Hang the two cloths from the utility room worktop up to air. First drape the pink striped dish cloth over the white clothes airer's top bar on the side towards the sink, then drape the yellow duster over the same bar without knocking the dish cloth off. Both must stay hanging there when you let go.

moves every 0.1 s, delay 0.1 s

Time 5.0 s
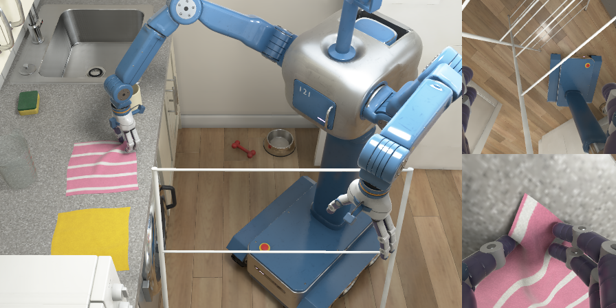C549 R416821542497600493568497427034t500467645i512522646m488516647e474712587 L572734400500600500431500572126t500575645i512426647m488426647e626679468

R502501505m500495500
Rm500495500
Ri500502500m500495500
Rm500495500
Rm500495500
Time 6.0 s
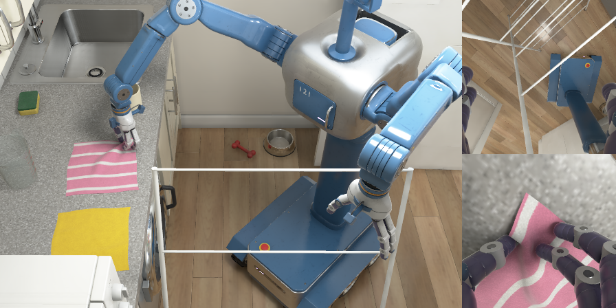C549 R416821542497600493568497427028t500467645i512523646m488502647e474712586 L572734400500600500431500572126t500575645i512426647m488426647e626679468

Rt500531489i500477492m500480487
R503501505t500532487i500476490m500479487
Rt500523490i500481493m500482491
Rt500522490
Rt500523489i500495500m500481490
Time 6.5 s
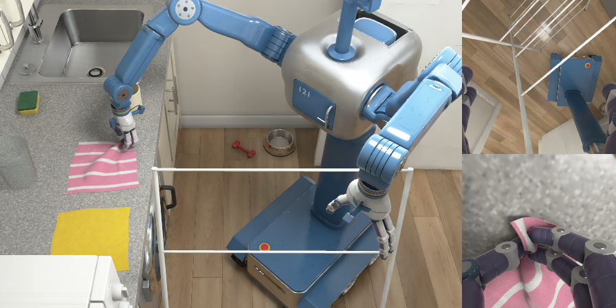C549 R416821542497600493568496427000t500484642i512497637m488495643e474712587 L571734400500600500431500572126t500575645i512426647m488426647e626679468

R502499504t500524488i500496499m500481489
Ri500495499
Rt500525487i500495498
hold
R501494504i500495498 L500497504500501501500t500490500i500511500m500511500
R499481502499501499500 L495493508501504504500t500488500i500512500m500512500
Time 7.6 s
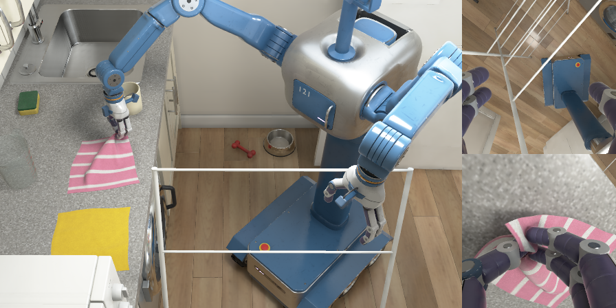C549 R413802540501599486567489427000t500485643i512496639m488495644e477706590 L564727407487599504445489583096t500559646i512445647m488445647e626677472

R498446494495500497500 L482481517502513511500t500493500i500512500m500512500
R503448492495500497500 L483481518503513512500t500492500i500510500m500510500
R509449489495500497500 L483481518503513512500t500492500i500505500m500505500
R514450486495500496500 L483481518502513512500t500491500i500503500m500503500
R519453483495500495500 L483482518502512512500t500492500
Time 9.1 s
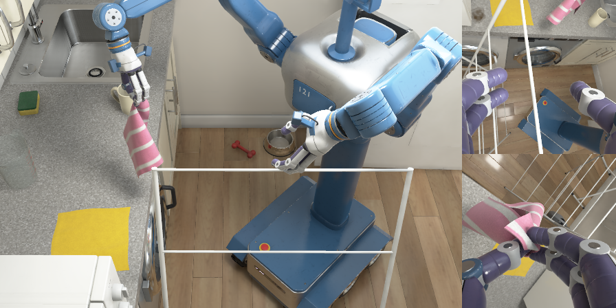C549 R445736506528588462563453438000t500485643i512496639m488495644e500683579 L529703435441572535524474594064t500541646i512460647m488460647e620674480

R537470475495498494500 L477501522500511514500
R537471476495499494500 L477502521500511513500
R537471475495499493500 L476503521500511513500
R537471475494499493500 L476504521500511514500
R537470475494499493500 L476504522500512514500
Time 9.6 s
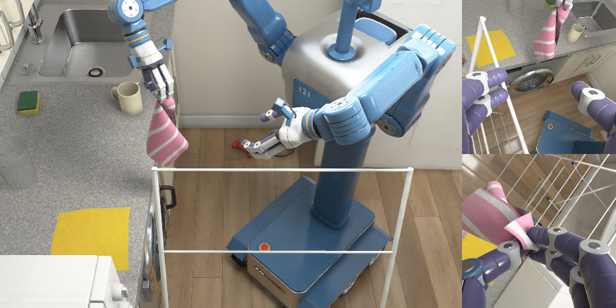C549 R465720491538582456559442444000t500485643i512496639m488495644e510679571 L516704446434557548548484586064t500541646i512460647m488460647e613674482

R537470475494498494500 L477504521501511514500
R536472477494498494500 L478504520501510513500
R532476479495499495500 L481504518500509511500
R528479483496499495500 L484503516500507510500
R522483487496499496500 L488502513500505508500
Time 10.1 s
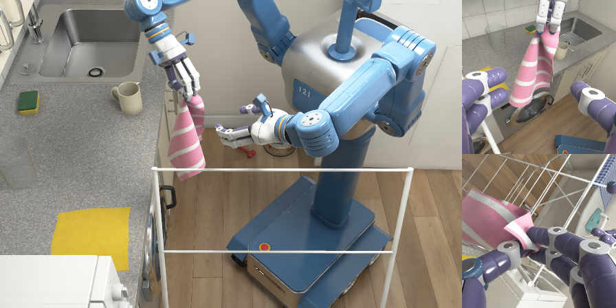C549 R482706478546574450555432451000t500485643i512496639m488495644e518677565 L503706456433542561566497575064t500541646i512460647m488460647e603676482

R515489492 L492500509500504506500
R509494497498500499500 L497500506
hold
hold
hold
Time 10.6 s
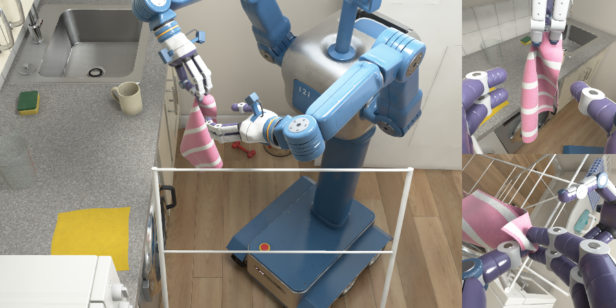C549 R487702474549571449553429453000t500485643i512496639m488495644e519677563 L500706459433537564569501572064t500541646i512460647m488460647e601676483

hold
hold
L503498502
hold
hold
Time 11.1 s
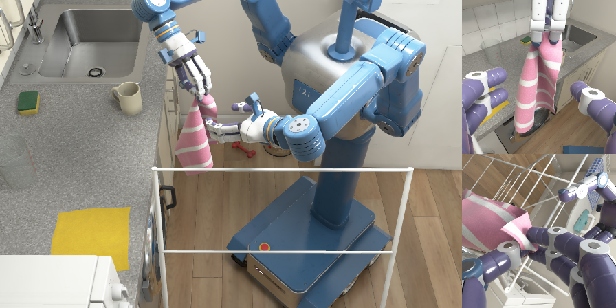C549 R487702474549570448553429453000t500485643i512496639m488495644e519677563 L500706459433537564569501572064t500541646i512460647m488460647e601676483

hold
L502499502
hold
hold
hold
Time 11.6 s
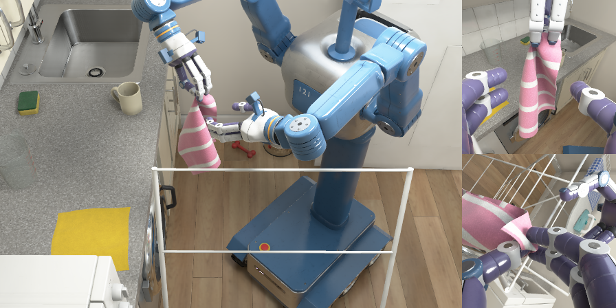C549 R487702474549570448553429453000t500485643i512496639m488495644e519677563 L500706459433537564569501572064t500541646i512460647m488460647e601676483

hold
hold
hold
hold
hold
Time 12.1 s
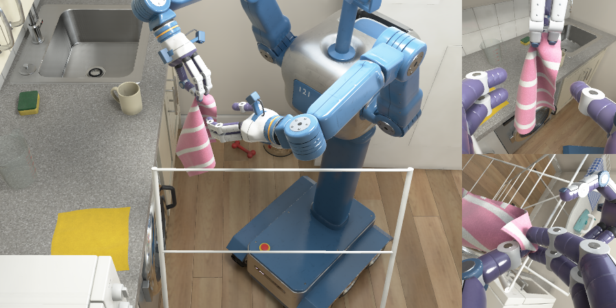C549 R487702474549570448553429453000t500485643i512496639m488495644e519677563 L500706459433537564569501572064t500541646i512460647m488460647e601676483

hold
L493504511
L484509521
L479511526
L479510526500501500500
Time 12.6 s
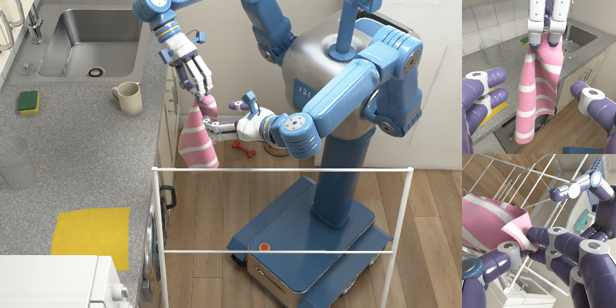C549 R487702474549571448553429453000t500485643i512496639m488495644e519677563 L496709464433538564569501572064t500541646i512460647m488460647e596676488

L483509522
L488507516
L495503509
hold
hold
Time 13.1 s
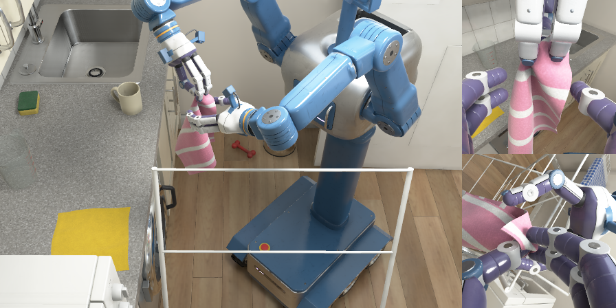C549 R487702474549570448553429453000t500485643i512496639m488495644e519677563 L488713472433538564570501572064t500541646i512460647m488460647e590677493

Lt500495500i500505500m500505500
hold
Lt500495500i500505500m500505500
Lt500495500i500505500m500505500
Lt500495500i500505500m500505500
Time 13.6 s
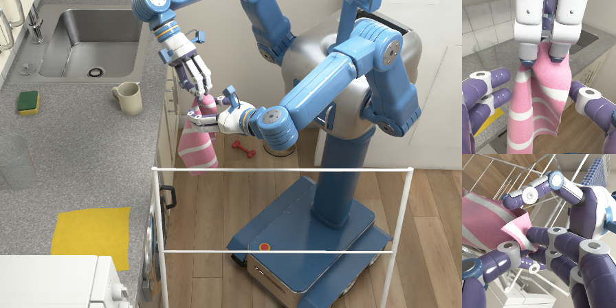C549 R487702474549570448553429453000t500485643i512496639m488495644e519677563 L488713472433537564570501572055t500536646i512464647m488464647e591677492

Lt500495500i500505500m500505500
Lt500495500i500505500m500505500
L501499503t500495500i500505500m500505500
Lt500495500i500505500m500505500
Lt500495500i500505500m500505500
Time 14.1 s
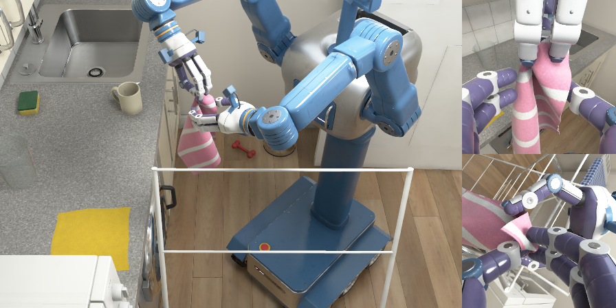C549 R487702474549570448553429453000t500485643i512496639m488495644e519677563 L488713472433537564570501572040t500529646i512471647m488471647e590677493

L502499502t500495500i500505500m500506500
Lt500495500i500505500m500505500
Lt500495500i500505500m500506500
Lt500495500i500506500m500506500
Lt500495500i500506500m500506500
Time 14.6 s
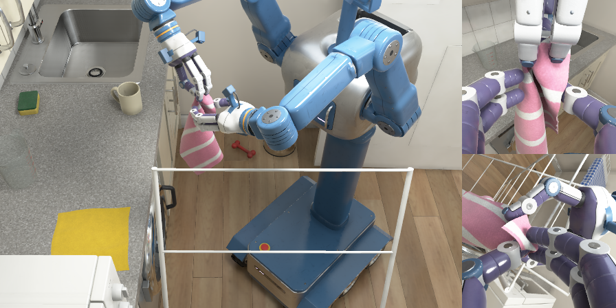C549 R487702474549570448553429453000t500485643i512496639m488495644e519677563 L488713472433537564570501572026t500522646i512478647m488479647e590677493

Lt500495500i500506500m500506500
Lt500495500i500506500m500506500
Lt500495500i500506500m500506500
Lt500495500i500506500m500506500
Lt500495500i500506500m500506500
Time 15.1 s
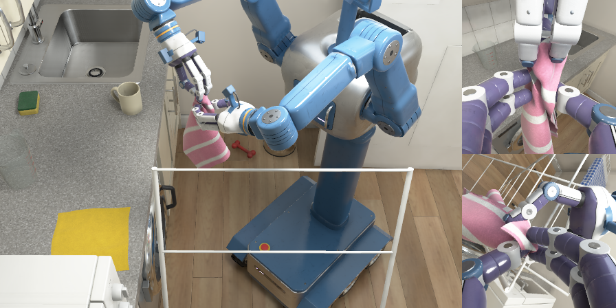C549 R487702474549570448553429453000t500485643i512496639m488495644e519677563 L488713472433537564570501572010t500514646i512487647m488487647e590677493

Lt500495500i500506500m500506500
Lt500495500i500506500m500506500
Lt500494499i500507499m500506499
Lt500494499i500507499m500507499
Lt500498499i500508499m500507499
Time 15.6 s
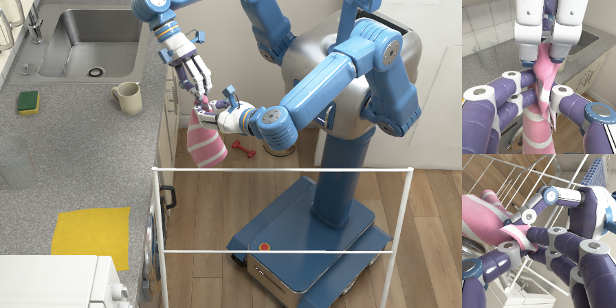C549 R487702474549570448553429453000t500485643i512496639m488495644e519677563 L488712472433537564570501572000t500510646i512492648m488493648e590677493

Lt500486494i500512495m500511495
Lt500473485i500522488m500521489
Lt500464476i500529482m500527483
hold
Lt500466477
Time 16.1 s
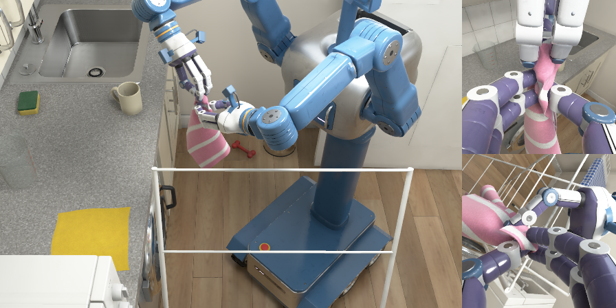C549 R487702474549570448553429453000t500485643i512496639m488495644e519677563 L488712472433537564570501572000t500508646i512494648m488496647e590677492

hold
hold
hold
hold
hold
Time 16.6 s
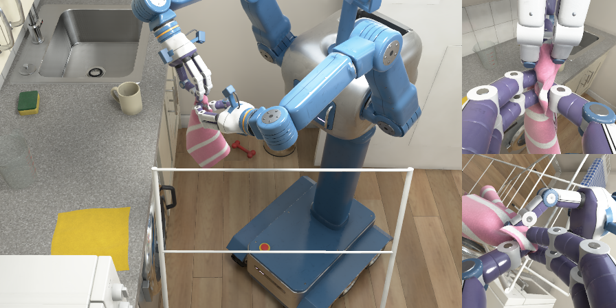C549 R487702474549570448553429453000t500485643i512496639m488495644e519677563 L488712472433537564570501572000t500508646i512494648m488496647e590677492

hold
hold
hold
hold
hold
